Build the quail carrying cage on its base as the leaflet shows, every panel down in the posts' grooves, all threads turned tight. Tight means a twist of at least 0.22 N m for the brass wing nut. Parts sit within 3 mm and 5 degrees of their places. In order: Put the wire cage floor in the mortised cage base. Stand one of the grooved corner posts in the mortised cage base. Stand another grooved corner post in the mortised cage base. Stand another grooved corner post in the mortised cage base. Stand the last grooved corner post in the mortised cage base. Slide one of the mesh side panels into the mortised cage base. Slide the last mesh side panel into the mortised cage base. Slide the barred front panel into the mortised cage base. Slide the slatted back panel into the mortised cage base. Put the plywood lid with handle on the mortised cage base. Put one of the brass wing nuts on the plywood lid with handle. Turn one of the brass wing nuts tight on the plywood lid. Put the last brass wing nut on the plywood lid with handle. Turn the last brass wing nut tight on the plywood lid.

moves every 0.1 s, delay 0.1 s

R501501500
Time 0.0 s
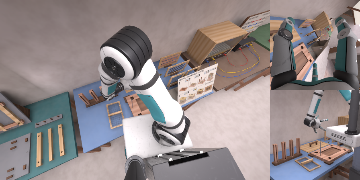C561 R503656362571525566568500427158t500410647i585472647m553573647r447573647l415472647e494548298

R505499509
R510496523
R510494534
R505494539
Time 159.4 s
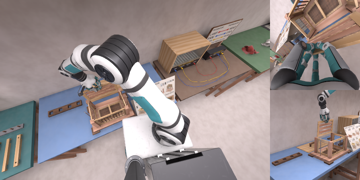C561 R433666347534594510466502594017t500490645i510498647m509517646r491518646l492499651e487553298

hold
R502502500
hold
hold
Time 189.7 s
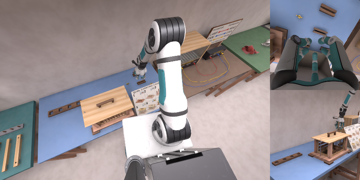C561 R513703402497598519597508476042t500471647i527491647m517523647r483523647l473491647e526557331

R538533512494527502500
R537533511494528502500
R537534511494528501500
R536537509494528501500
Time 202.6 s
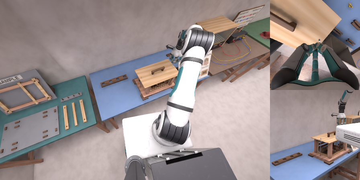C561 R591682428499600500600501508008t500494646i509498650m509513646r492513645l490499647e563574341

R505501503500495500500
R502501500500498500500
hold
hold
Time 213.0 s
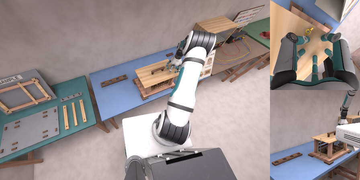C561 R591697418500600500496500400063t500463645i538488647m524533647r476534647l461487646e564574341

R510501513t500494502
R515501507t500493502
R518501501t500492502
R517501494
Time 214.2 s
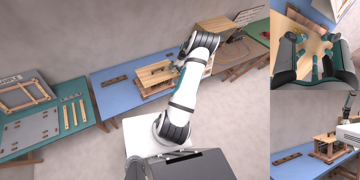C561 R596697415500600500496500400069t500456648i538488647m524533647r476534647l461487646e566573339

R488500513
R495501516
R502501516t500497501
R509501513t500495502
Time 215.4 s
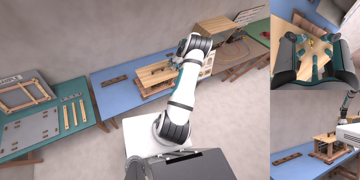C561 R595697424500600500497500400068t500456647i538488647m524533647r476534647l461487646e566580344

R513501488t500502499
R509501484t500503499
R502500482t500504499
R495500483t500505499
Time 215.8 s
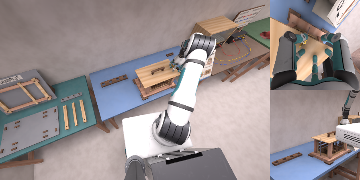C561 R599698420500600500497500400069t500455647i538488647m524533647r476534647l461487646e568578342

R490500487t500506499
R485501491t500506499
R483501498t500506499
R483501505t500504499
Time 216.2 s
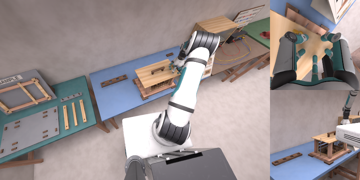C561 R596698415500600500497500400067t500458647i538488647m524533647r476534647l461487646e566573339

R487501511
R493501515t500499500
R501501515t500497501
R507500513t500495501
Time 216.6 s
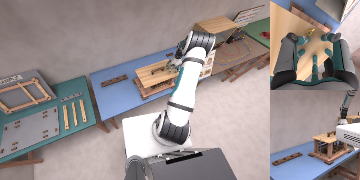C561 R591698418500600500496500400063t500464645i538488647m524533647r476534647l461487646e564575342

R505495510t500493502
R499488508t500492502
R497488505t500493502
Rt500497500
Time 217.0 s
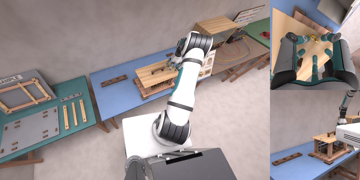C561 R591695424500600500497500400066t500460646i538488647m524533647r476534647l461487646e564577343

Rt500501500
hold
Rt500501500i499500500m499499500
R502500501t500503500i496501500m497496500r503496500l504501500
R505500504500499500500t500507500i492502500m495494500r505494500l507502500
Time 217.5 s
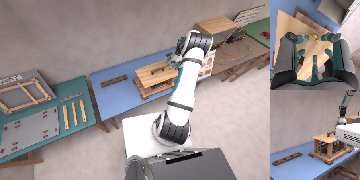C561 R591694424500600500497500400066t500459647i538488647m524533647r476534647l461487646e564577343

R505501505500485500500t500510500i490503500m494492500r506491500l510503500
R503501503501465500500t500506500i495502500m496496500r503496500l505501500
R502501500501453500500t500506500i495502500m497496500r503496500l505502500
R502500500500450499500t500503499i496501499m497497499r502497499l503501499
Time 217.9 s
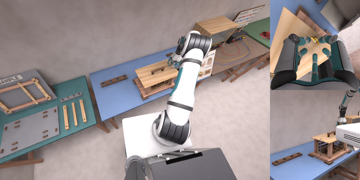C561 R593694426500600500523500403049t500467647i530490647m519526647r481526647l469490647e564579343

R501500500500450499500t500502500i498500500m499498500r501499500l501501500
R501500500500451500500t500502499i498501499m499498499r501498499l501501499
R502500500500451500500t500506498i491503497m495492497r505493497l508503497
R501500500500450500500t500501500i500501500m500499500r501499500l502500500
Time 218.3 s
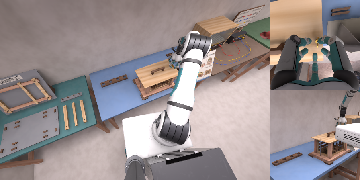C561 R594694427500600500584500446044t500470646i527491646m517524647r482525646l471491646e565579344

R501500501500450500500t500502499i496501499m498497499r502497499l503501499
R501501501500451500500t500497502i505499502m503504502r498503502l497499502
R501501500500451500500t500498501m502503501
R501500500500450500500
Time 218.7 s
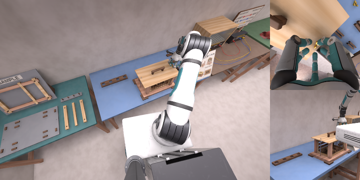C561 R594694427500600500599500510037t500473645i524492645m515520646r484522645l474492645e565580344

R502500501500450500500
R502500501500451500500
R501501500500451500500
R501501500500450500500
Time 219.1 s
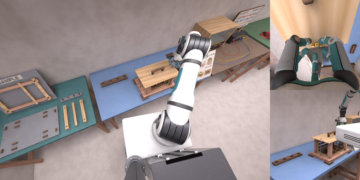C561 R595694428500600500557500582042t500471647i528492647m517523647r483524647l472491647e565581344

R501500500500450500500
R501500500500451500500
R501500500500451500500
R501501501500450500500
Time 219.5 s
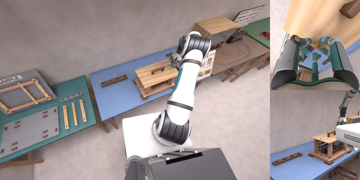C561 R595694428500600500484500599042t500471647i528492647m517523647r483524647l472491647e566582345

R501501501500450500500
R501500500500451500500
R502500500501451500500
R502500500501451500500
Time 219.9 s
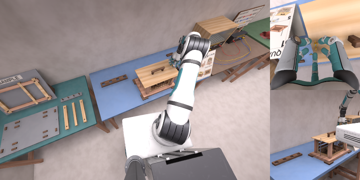C561 R596694429500600500420500560042t500471647i528492647m517523647r483524647l472491647e566583345

R501500500500451499500
R500500500500463499500
R500501500500482500500
hold
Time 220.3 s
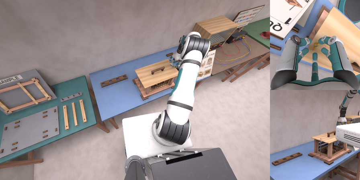C561 R596694430500600500400500496042t500471647i528492647m517523647r483524647l472491647e566583345

hold
R500500499500499500500
R499501499500495500500
R499502499500490500500
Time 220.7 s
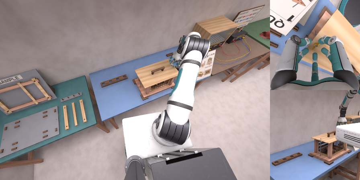C561 R597694430500600500400500491042t500471647i528492647m517523647r483524647l472491647e566583345

R500502499501487500500
R500503500501487500500
R499505500500490500500
R499508499500494500500
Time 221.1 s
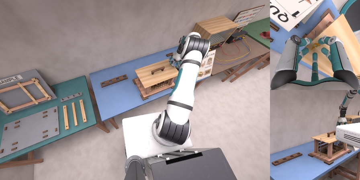C561 R596694430500600501404500473042t500471647i528492647m517523647r483524647l472491647e566584345

R499511499500497500500
R499511499
R499507500
R500502499
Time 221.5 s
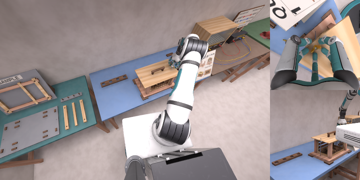C561 R596699430500600500405500467042t500471647i528492647m517523647r483524647l472491647e566586346

hold
Ri500499500
Rt500502500i498500500m499499500r501498500l502500500
Rt500505500i495501500m497496500r503496500l505501500
Rt500505500i495502500
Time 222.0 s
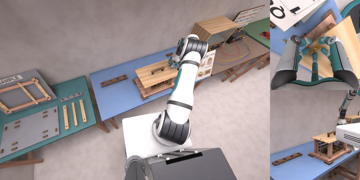C561 R596699430500600500405500467041t500472647i527491647m517523647r483523647l473491647e566587346

Rt500505500i495502500m497496500r503496500l505502500
Rt500505500i494502500m497496500r503495500l505502500
Rt500505500i494502500m497496500r503496500l505502500
Rt500505500i494502500m497496500r503495500l505502500
